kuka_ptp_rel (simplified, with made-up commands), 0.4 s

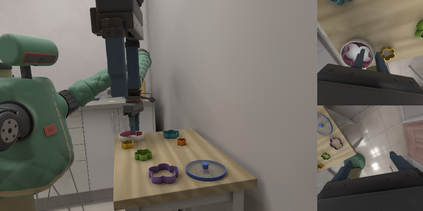R joints -5 115 26 106 -60 101 -154, 584 -541 295, 0 0 -100, 0 -100 0, 110. L joints 123 34 -107 134 111 -74 76, 491 32 60, -1 1 -100, -28 -96 0, 32. Torso joints 454. Camera 648 -875 316, -5 98 -17, 100 4 -5

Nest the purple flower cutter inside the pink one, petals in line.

R: PTP_REL {A1 0.12, A2 0.03, A3 0.04, A4 0.15, A5 0.04, A6 0.03, A7 0.15}
L: PTP_REL {A1 -1.92, A2 -9.33, A3 1.20, A4 -8.60, A5 0.47, A6 0.94, A7 0.25}
